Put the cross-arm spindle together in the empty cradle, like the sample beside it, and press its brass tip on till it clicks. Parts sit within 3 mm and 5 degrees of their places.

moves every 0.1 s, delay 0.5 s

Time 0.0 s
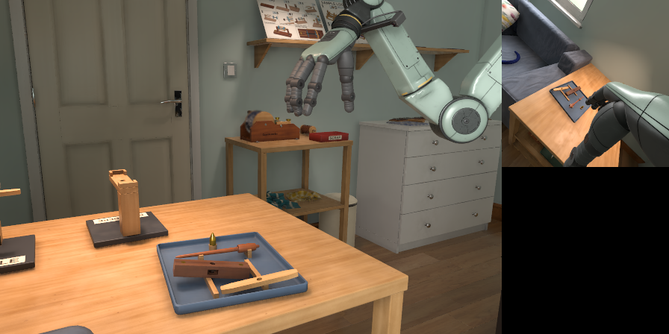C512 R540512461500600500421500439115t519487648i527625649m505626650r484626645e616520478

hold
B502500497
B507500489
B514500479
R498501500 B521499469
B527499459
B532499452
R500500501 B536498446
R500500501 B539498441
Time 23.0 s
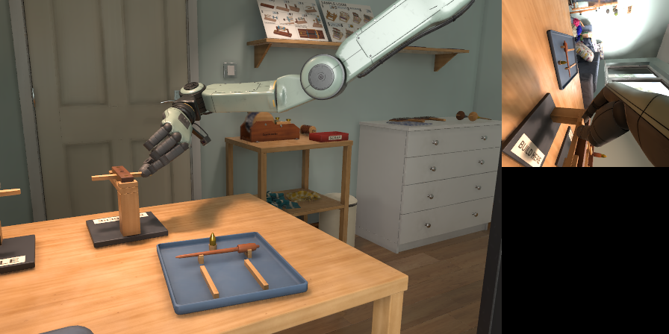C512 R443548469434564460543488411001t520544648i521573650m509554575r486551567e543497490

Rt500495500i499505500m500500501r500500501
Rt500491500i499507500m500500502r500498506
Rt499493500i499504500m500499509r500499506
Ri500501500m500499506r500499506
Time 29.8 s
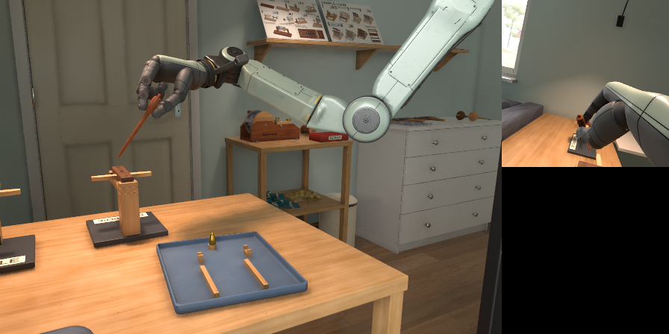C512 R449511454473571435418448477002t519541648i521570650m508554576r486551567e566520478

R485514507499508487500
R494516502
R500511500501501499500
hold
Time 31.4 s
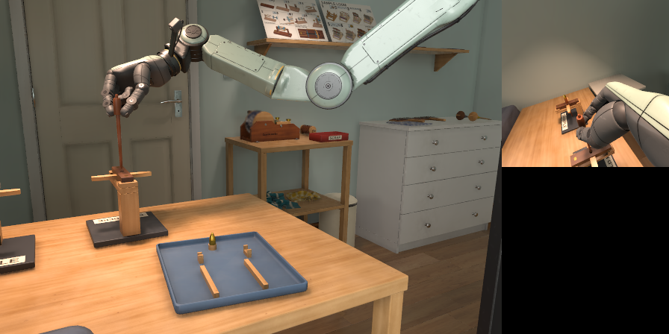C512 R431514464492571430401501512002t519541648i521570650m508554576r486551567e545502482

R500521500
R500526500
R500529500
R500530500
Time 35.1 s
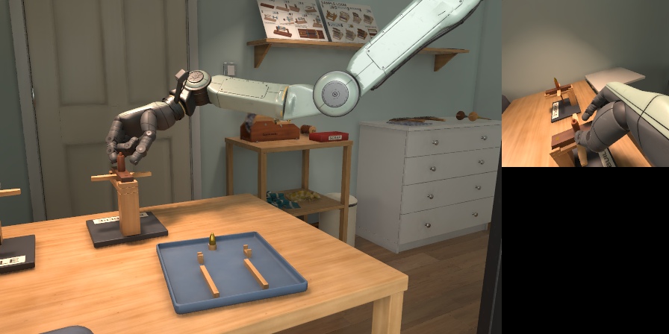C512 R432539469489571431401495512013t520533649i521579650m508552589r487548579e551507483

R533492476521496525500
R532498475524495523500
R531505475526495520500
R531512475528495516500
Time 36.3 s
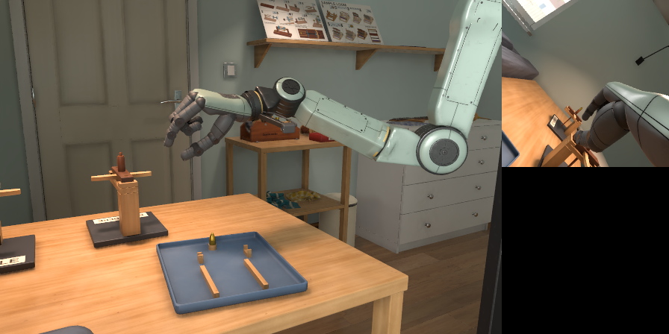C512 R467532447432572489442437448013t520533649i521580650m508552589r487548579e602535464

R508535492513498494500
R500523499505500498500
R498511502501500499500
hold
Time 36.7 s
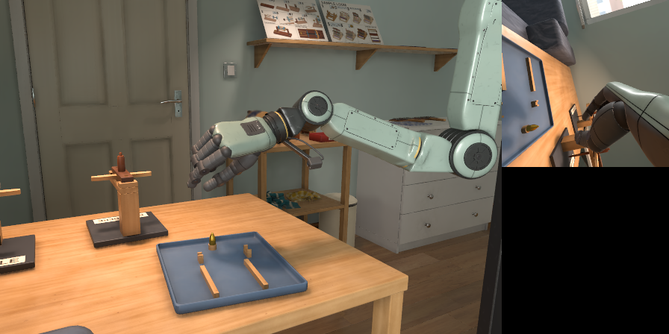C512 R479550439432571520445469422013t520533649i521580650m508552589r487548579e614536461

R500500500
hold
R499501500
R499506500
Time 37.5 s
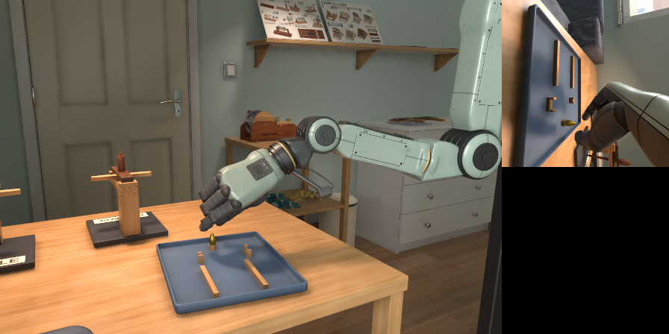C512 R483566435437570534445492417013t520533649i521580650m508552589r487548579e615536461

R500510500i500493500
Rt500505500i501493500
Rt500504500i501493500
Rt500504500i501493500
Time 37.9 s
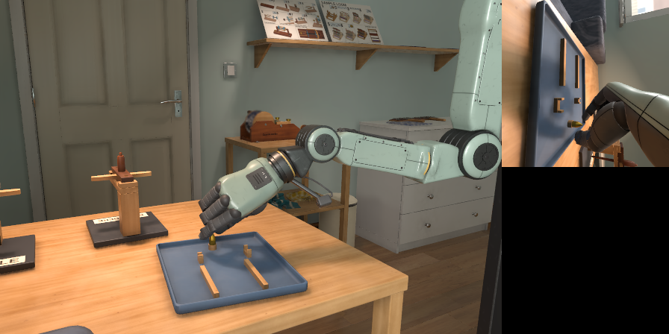C512 R483571435438570534445492417013t520533649i521579650m508552589r487548579e616536461

Rt500504500i501493500
Rt500502499i500496498
Rt501505498i501493497m500500498r500501499
Rt501509497i501490496m500499496r500500496
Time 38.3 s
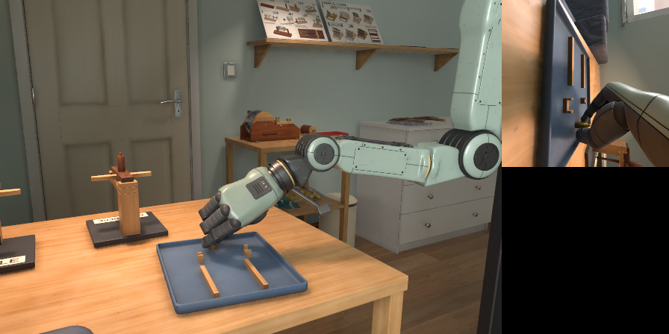C512 R483574435438570534445492417004t519539649i521572651m508552589r487548579e616536461

Rt501508498i501493498
R500499500t501504499i501496499m500500496r500500496
R500491500m500500496r500500497
R499482501r500501497
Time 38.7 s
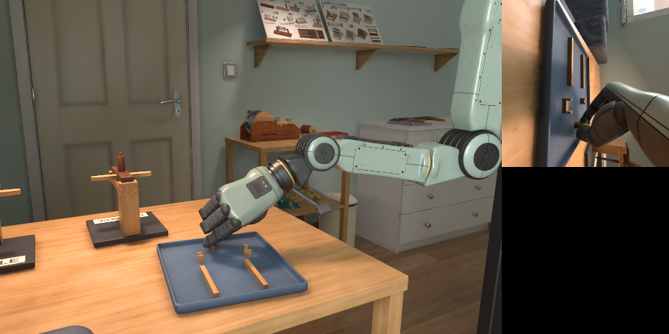C512 R483574435437570534445492417001t519540649i522568651m508552589r487548579e616536461

R493475503500502500500m500501497
R486471507500503500500
R476467511500505500500
R469465514500506500500
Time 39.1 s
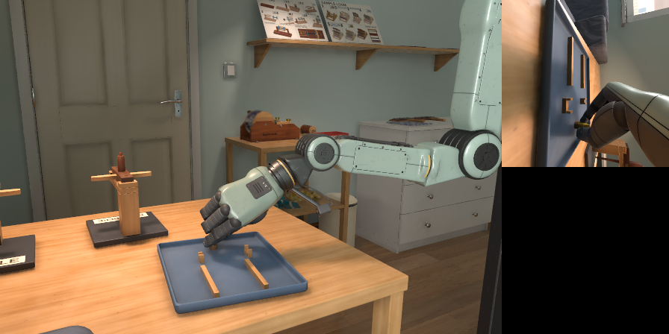C512 R483574435438570534445492417000t519541648i522568651m508552585r486548575e616536461

R466466516500507500500
R465467517500508500500
R465468517500508500500
R464469517500507501500t501506498i500495498m500500499r500501499
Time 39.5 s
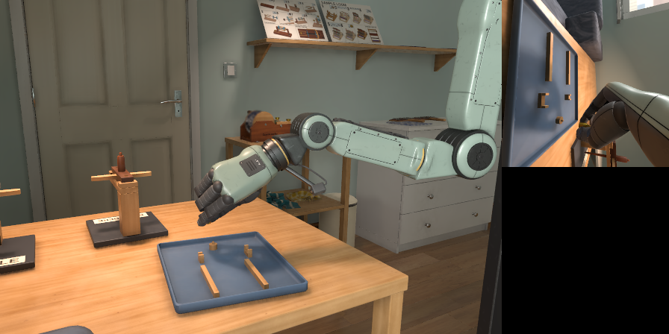C512 R478562438439570536443492418001t519540648i522568651m508553581r486549572e612536461

R463471518501508501500t501505499i500496499
R462472519501508500500
R461474519500508500500t501506498i501494498r500500499
R460476519500508501500t501507498i501492497m500500498r500501498
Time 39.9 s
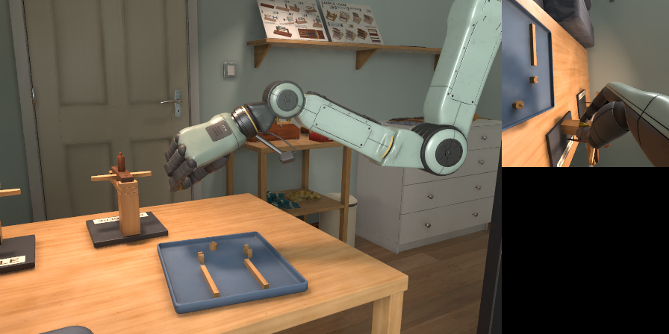C512 R463547445443570542434491425001t519540648i522568651m508553581r486549572e596534458

R463483518500508501500t501508498m500501497r500501497
R468492515500507501500t501509498i501491497
R480504509t501510497m500501498r500501498
R493512503m500500498
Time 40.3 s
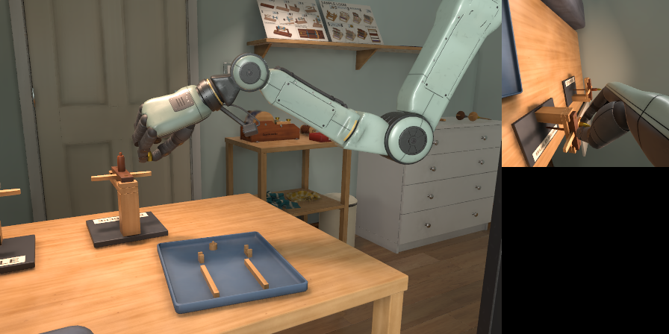C512 R449536453448570548427492432001t520541648i522568651m508553580r486550572e578528457

R500511500500500500500
Rt501506498i501493498
Rt501503499i501496499m500500501r500499501
Rm500499503r500499502
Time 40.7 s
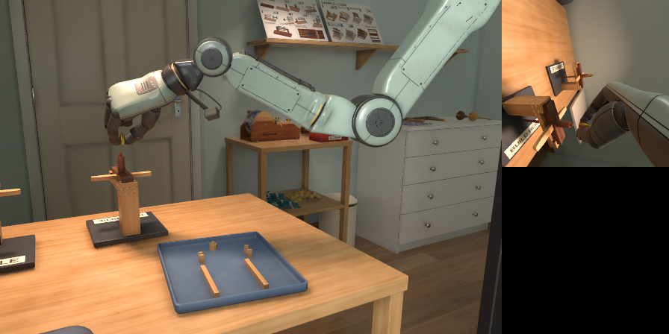C512 R431529461454570555419491443001t519541648i522567650m508554577r486551569e562519457

Rr500499503
R501502500500500501500m500499503
R501504500
R501505500
R500504500
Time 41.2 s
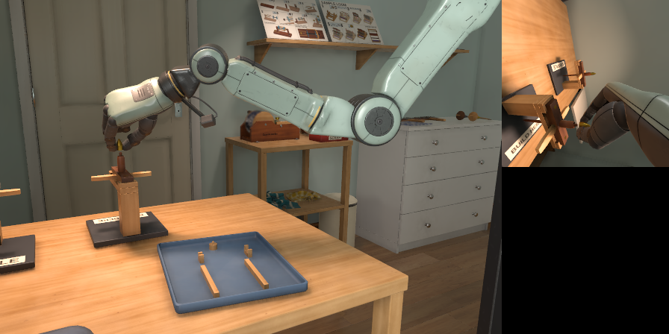C512 R431532462454570555418491443000t519541648i522568650m508554576r486552568e561518457

R500503500
hold
Rt501505499m500500501r500499501
Rt502506499i501494498m500501500
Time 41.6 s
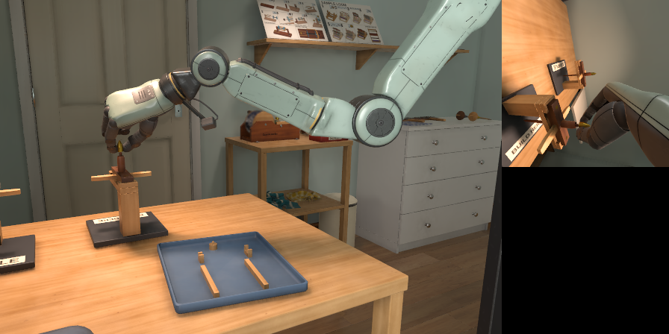C512 R431533462454570555419491443001t520541648i522568650m508553580r486551571e562519457

Rt501505499i500495498m500500499r500500499
Rt500501500i500498500m500500499r500501499
Rt500499500i500501500
hold
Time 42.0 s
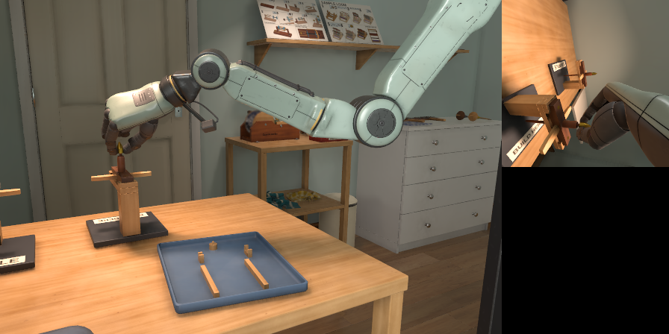C512 R431534462453569555419491443001t519541648i522568650m508553580r486551571e562519457

Rt500499500i500501500
Rt501499500i500501500
Rt501496500i500503500
Rt501493500i499508500m500500503r500499503
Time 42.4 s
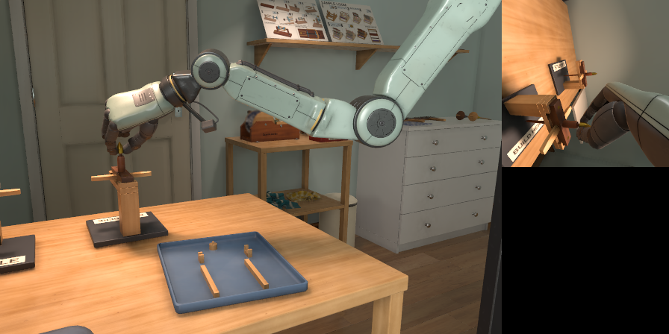C512 R431534462454570555419491443001t519541648i522568650m508553580r486550571e562519457

Rt500493500i498509500m500499506r500498506
Rt500496500i499507500m500500506r500499506
Rt500499500m500500506r500499505
Rt500501500m500500503r500499504
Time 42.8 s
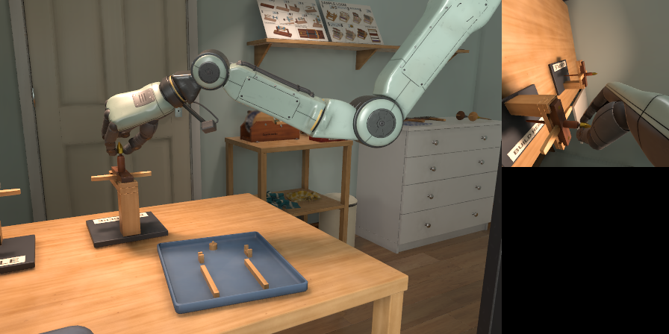C512 R431535462454570555419491443003t519539648i522569651m508553579r486551571e562519457

Rm499500503
hold
R501499500
R502493501m500500501
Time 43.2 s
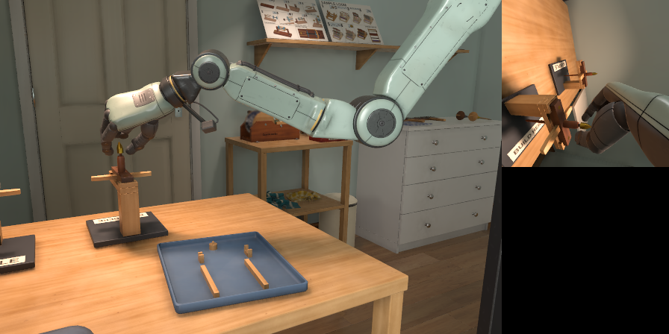C512 R431535462454570555419491443014t519532648i521578650m508552585r487549576e562519457

R504487502
R506484504
R509485505
R509489506
R508494505
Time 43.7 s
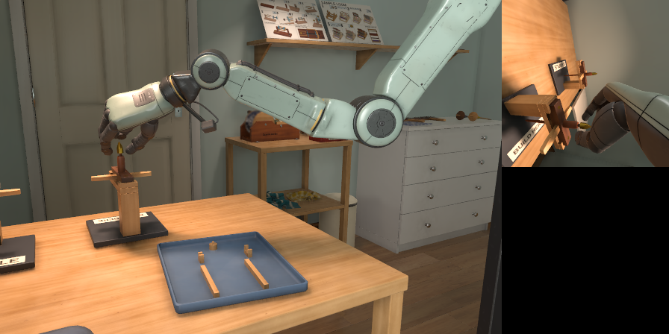C512 R431534462453570555419491443014t519533648i521579650m508552589r487548580e563519457

R505498503
hold
hold
hold
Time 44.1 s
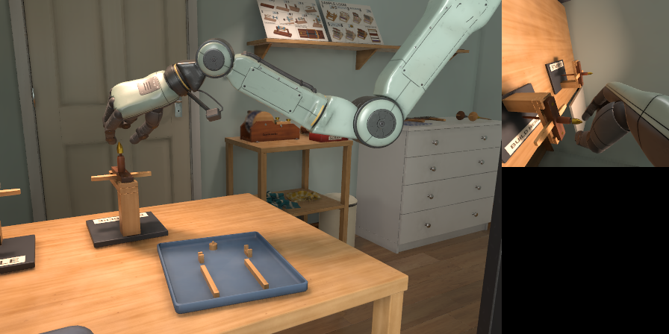C512 R434528463453570555419491443014t519533648i521579650m508552589r487548580e563520458

R499502501
R499505502
R501507501
R502509499
R502511499
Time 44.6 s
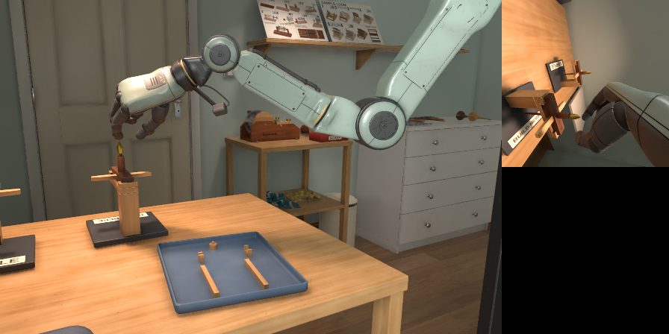C512 R436527465453570555419491443014t519533648i521579650m508552589r487548580e564520459

R501513500
R500515500
R499515501i500498499
R500516501
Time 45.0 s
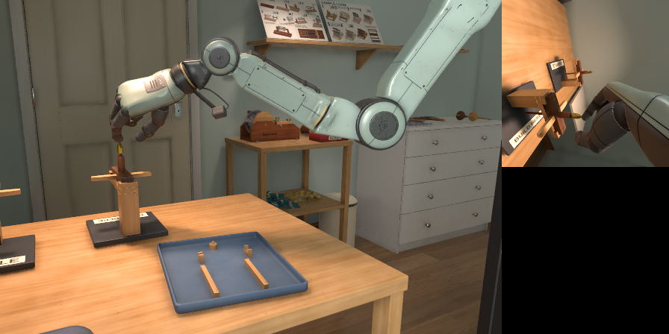C512 R436528465454570555419491443014t519533648i521579650m508552589r487548580e565521459

hold
Ri500498500
hold
R499513501
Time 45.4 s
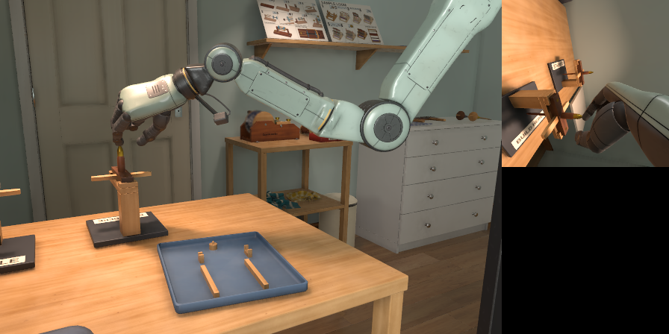C512 R437530465452569555419489443014t519533648i520580650m508552589r487548580e566522459

R499508500i500497500
R499501500
R499493500
R501484499t500497500i500501500
R510476495t500494500i499506500
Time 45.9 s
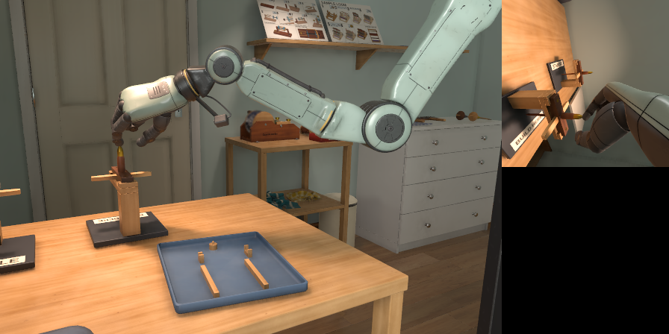C512 R437530465451568554419488443014t519533648i520580650m508552590r487548580e567522459

R521473490t500494500i499507500
R531473486i499506500
R536472484
R537473483
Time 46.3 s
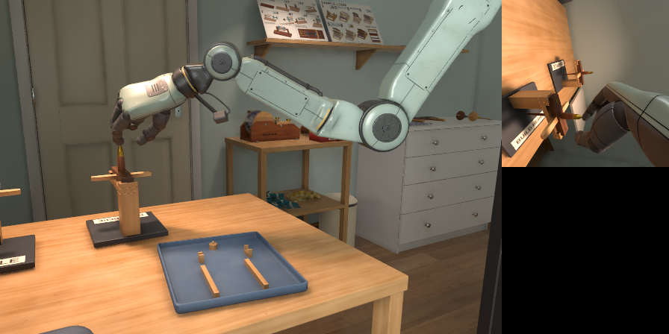C512 R436530465453569554419490443013t519533648i520579650m508552589r487548580e566521459

R535474484
R527480487
R517487492
R508494496
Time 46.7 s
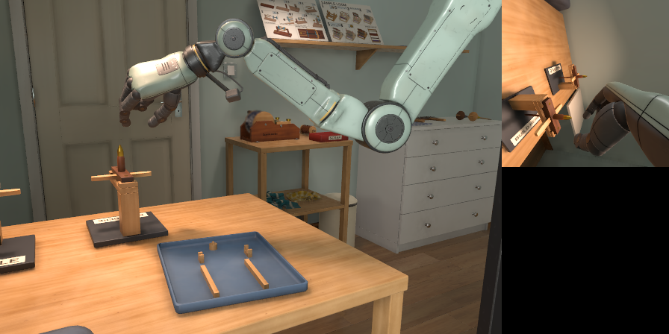C512 R445518461453569555419490442022t519527648i520584650m508552589r487548580e567522457

hold
hold
hold
hold
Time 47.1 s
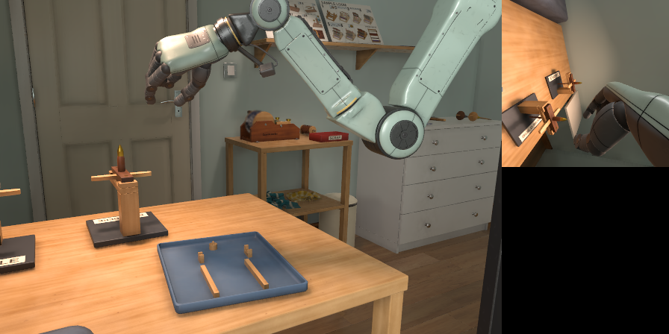C512 R459507454453569555419490442023t519527648i520585650m508552589r487548580e572525454

hold
hold
hold
hold
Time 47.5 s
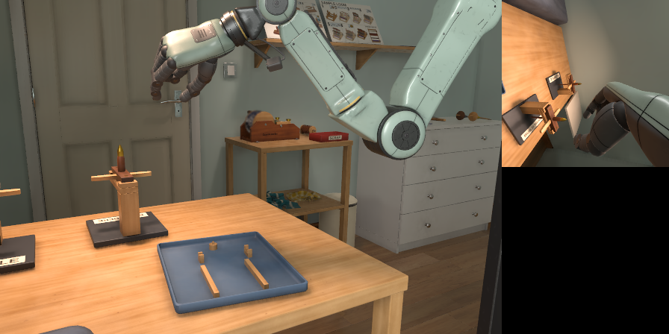C512 R461506453453570555419491443023t519527648i520585650m508552589r487548580e572525453

hold
hold
hold
hold
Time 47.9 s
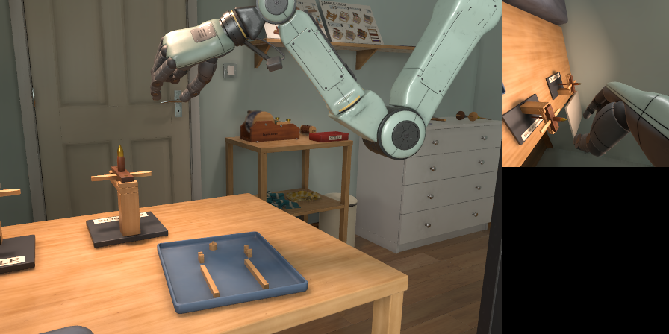C512 R461506453454570555419491443023t519527648i520585650m508552589r487548580e572524453

hold
hold
hold
hold
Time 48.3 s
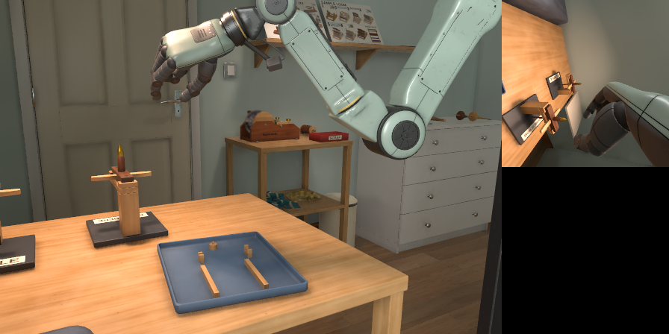C512 R461506453454570555419491443023t519527648i520585650m508552589r487548580e572524453

done
